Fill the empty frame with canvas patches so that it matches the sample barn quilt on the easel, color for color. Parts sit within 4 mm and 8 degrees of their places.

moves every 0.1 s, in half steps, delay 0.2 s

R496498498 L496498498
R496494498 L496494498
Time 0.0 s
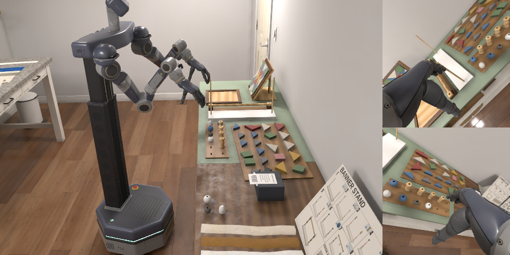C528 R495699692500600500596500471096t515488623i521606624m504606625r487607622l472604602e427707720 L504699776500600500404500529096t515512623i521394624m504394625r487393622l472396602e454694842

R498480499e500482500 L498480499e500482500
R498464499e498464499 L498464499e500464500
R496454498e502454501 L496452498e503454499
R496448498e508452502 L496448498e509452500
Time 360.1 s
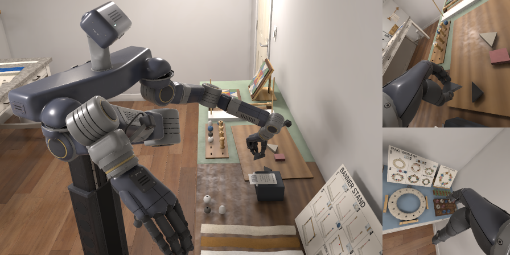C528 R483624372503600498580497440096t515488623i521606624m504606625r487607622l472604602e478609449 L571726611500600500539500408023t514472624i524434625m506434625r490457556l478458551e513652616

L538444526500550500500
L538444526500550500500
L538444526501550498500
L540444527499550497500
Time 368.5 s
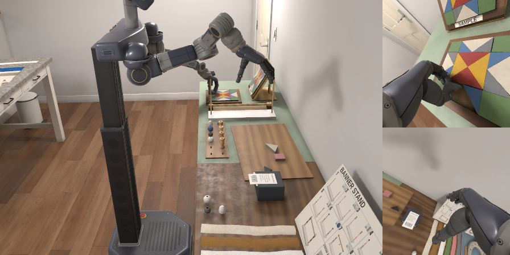C528 R555624569503600500599497488096t515488623i521606624m504606625r487607622l472604602e512609633 L530747854500600500428500430023t514472624i524434625m506434625r490457556l478458551e455664791

L497502496517500484500
L488504492523500476500
L488506487524500474500
L491504486518500478500
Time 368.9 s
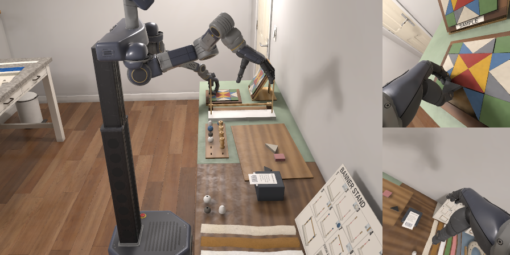C528 R555624569503600500599497488096t515488623i521606624m504606625r487607622l472604602e512609633 L531748855508599508429511431023t514472624i524434625m506434625r490457556l478458551e449667790

hold
hold
L501498498502500501500
hold
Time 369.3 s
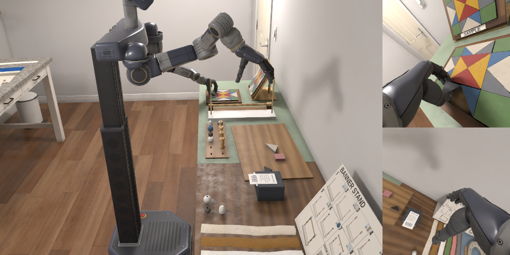C528 R555624569503600500599496488096t515488623i521606624m504606625r487607622l472604602e512609633 L530749853520596519431527433023t514472624i524434625m506434625r490457556l478458551e444672787

L496498498
hold
hold
L496498500
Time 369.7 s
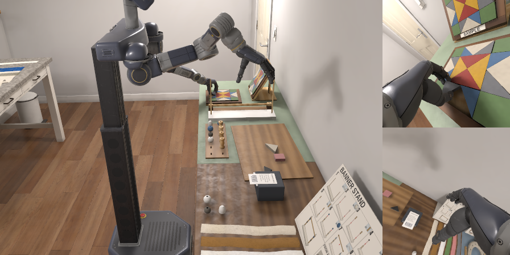C528 R555624569503600500599497488096t515488623i521606624m504606625r487607622l472604602e512609633 L530749853520596519431527433023t514472624i524434625m506434625r490457556l478458551e444673786

L496498500
hold
hold
Lt501490498m501505499
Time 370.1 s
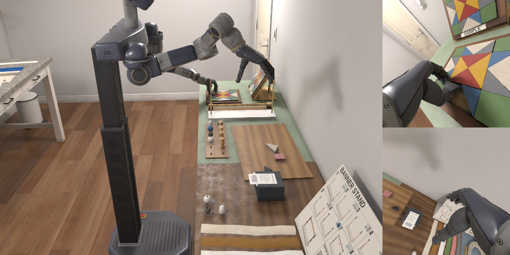C528 R555624569503600500599497488096t515488623i521606624m504606625r487607622l472604602e512609633 L530749854520596519431527433023t514472624i524434625m506434625r490457556l478458551e444672787

Lt500495499i499503499m500502499
Lt500501500i500499500m499500500
Lt500501500i500498500m499498500
Lt500502500i500497500m500497500
Lt500502500
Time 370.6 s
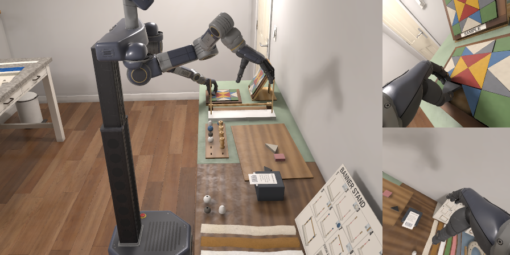C528 R555624569503600500599497488096t515488623i521606624m504606625r487607622l472604602e512609633 L530749854520596519431527433025t514474624i524433625m505433625r490457556l478458551e444672787

hold
Li500499500r500501502l500501501
Lt501501500i500499500r500503503l501503503
Lr500502506l501502505
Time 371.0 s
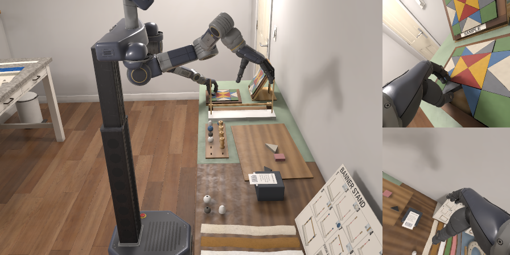C528 R555624569503600500599497488096t515488623i521606624m504606625r487607622l472604602e512609633 L530749854520596519431527433030t514476624i524431625m506430625r490457556l478458551e444672787

Lt501501500m501499500r500501504l500501503
Lr500500503l500500502
Lr500500502l500500502
Lt500501500i500499500m500499500r500500502
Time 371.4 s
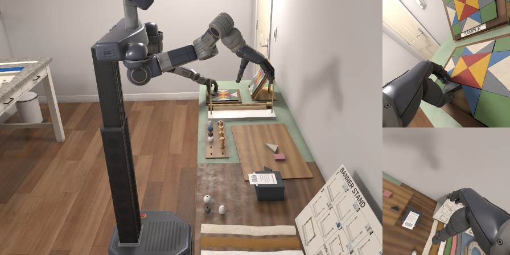C528 R555624569503600500599497488096t515488623i521606624m504606625r487607622l472604602e512609633 L530749854520596519431527433031t515476624i524430625m506430625r490460562l478461556e444672787

L498486499t500509500i500490500m500491500r500500502l501500502
L498466499t500510500m500491500r500500502l501500502
L500438496496500503500r500500502
L503412490491502509500e475460523
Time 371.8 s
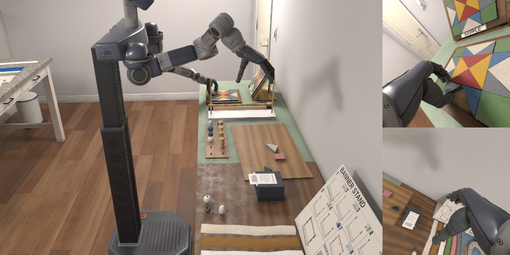C528 R555624569503600500599497488096t515488623i521606624m504606625r487607622l472604602e512609633 L530746854520596519431527433045t515483624i524422625m507423625r490460564l479461558e442672787

L517404466487504512500l500500501e485450530
L535416432486504513500e498460521
L547430407488504514500e514472516
L556442396488504514500e533476515
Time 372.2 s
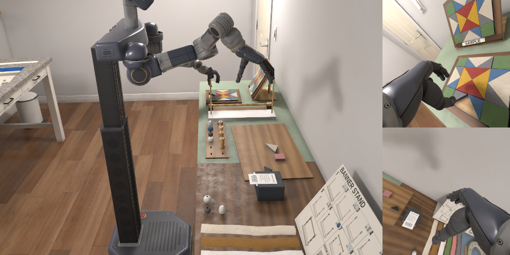C528 R555624569503600500599497488096t515488623i521606624m504606625r487607622l472604602e512609633 L534727846512599511428516432051t515487624i524420625m507420625r490460566l479461559e438664791

L557450392486504513500e545476514
L559456389486504513500e555474510
L557458388490504511500e560480506
L555458389495504504500e555486501
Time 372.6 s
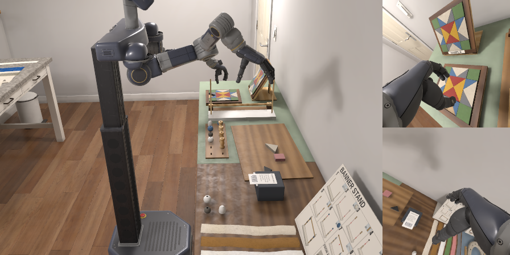C528 R555624569503600500599497488096t515488623i521606624m504606625r487607622l472604602e512609633 L546716822502600502425503434051t515487624i524420625m507420625r490460566l479461560e446659794

L553460388498504499500e557488498
L555460389500504500500e564488493
L548466401500504500500e565486491
L537472423500504500500
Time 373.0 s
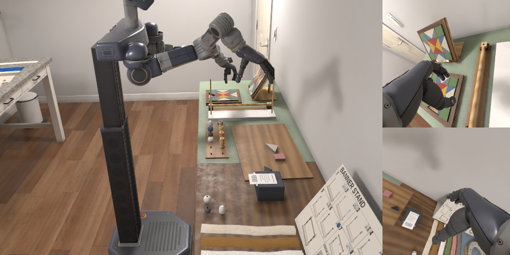C528 R555624569503600500599497488096t515488623i521606624m504606625r487607622l472604602e512609633 L558707798500600500423500436051t515487624i524420625m507420625r490460566l479461560e459656794

L522482453
L506492480
hold
hold
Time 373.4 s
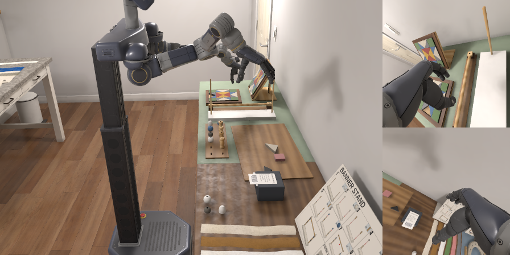C528 R555624569503600500599497488096t515488623i521606624m504606625r487607622l472604602e512609633 L564703786500600500422500437051t515487624i524420625m507420625r490460566l479461560e466654792

hold
hold
hold
L498500499
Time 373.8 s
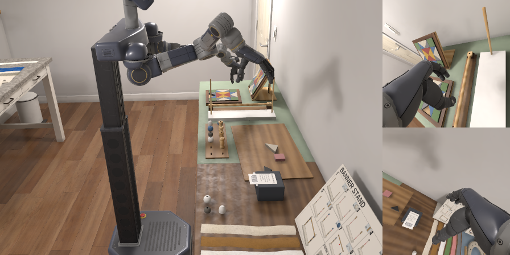C528 R555624569503600500599497488096t515488623i521606624m504606625r487607622l472604602e512609633 L564703787500600500422500437051t515487624i524420625m507420625r490460566l479461560e466654792

hold
L498498499
hold
hold
B500500499
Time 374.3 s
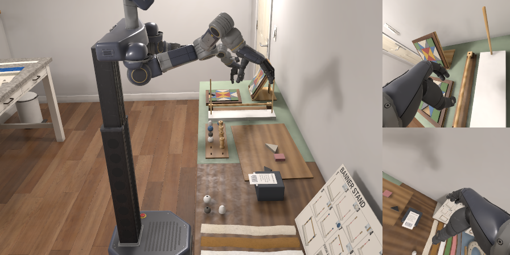C528 R555624569503600500599497488096t515488623i521606624m504606625r487607622l472604602e512609633 L564704787500600500422500437051t515487624i524420625m507420625r490460566l479461560e466655792

B500500492
B500500478
B500501463
B499501451
B499500442
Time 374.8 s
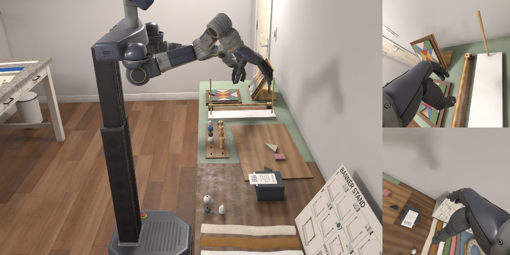C528 R552624565503600499599497485096t515488623i521606624m504606625r487607622l472604602e510609631 L568704783500600500420500440051t515487624i524420625m507420625r490460566l479461560e470655791

B500500435
B500501430
B499501429
B499500431
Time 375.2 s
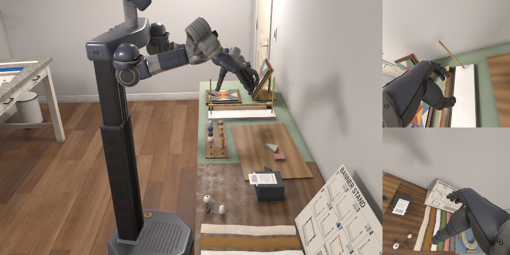C528 R527624541503600499594497465096t515488623i521606624m504606625r487607622l472604602e498609612 L586704751500600500410500457051t515487624i524420625m507420625r490460566l479461560e495655777

B500500437
B500501446
B499501457
B499500469
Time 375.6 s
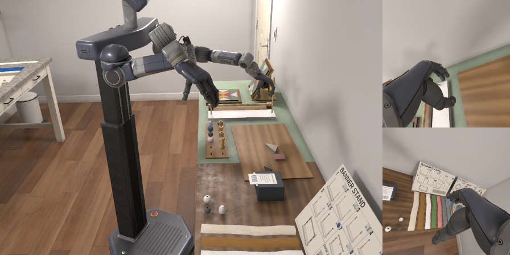C528 R497624523503600498585497447096t515488623i521606624m504606625r487607622l472604602e484609598 L598704716500600500403500476051t515487624i524420625m507420625r490460566l479461560e514654761

B500500483
hold
hold
hold
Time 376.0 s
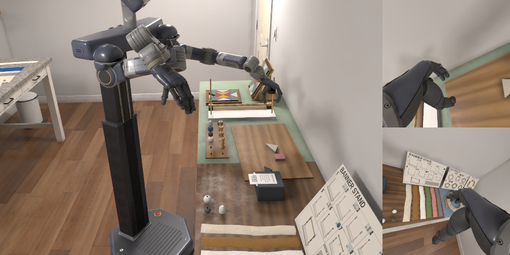C528 R485624517503600498580496440096t515488623i521606624m504606625r487607622l472604602e479609595 L601703702500600500401500484051t515487624i524420625m507420625r490460566l479461560e519654755

hold
hold
hold
L495518475500496500500
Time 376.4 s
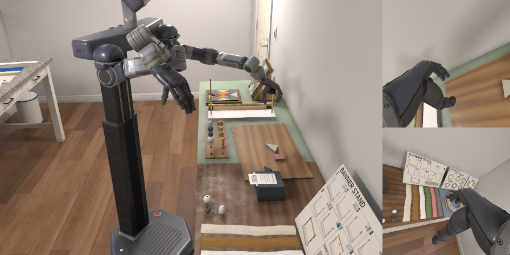C528 R485624517503600498580497440096t515488623i521606624m504606625r487607622l472604602e479609595 L601704702500600500401500484051t515487624i524420625m507420625r490460566l479461560e519655755

L495542448500492500500
L497562427500490500500
L498574411500488500500e535530423
L497580404500486500500e537528411
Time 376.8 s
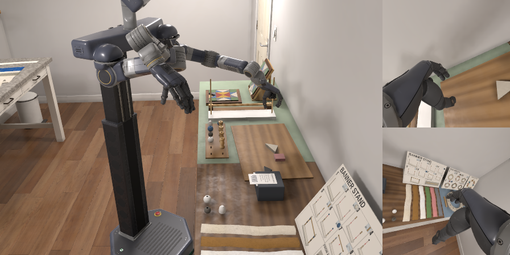C528 R485624518503600498580496440096t515488623i521606624m504606625r487607622l472604602e479609595 L601710695500600500402500480051t515487624i524420625m507420625r490460566l479461560e521657751

L496580406501486498500e530528403
L492580410501486498500e520530400
L488580418501488498500e513526401
L490576445501490498500e504522421
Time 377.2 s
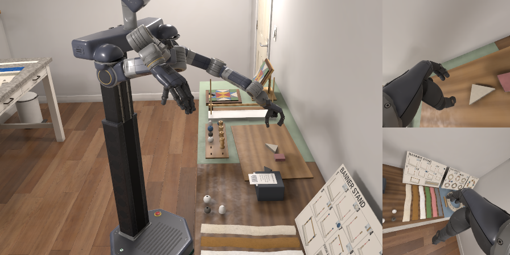C528 R485624517503600498580497440096t515488623i521606624m504606625r487607622l472604602e479609595 L600731671500600500405500469051t515487624i524420625m507420625r490460566l479461560e529665727

L494562477498494499500
L498534495498496499500
hold
hold
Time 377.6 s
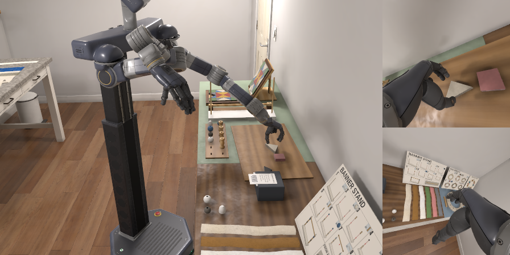C528 R485624517503600498580497440096t515488623i521606624m504606625r487607622l472604602e479609595 L599744663500600500407500463051t515487624i524420625m507420625r490460566l479461560e529670715

L497498501
L497502501
L498514499
L500524500
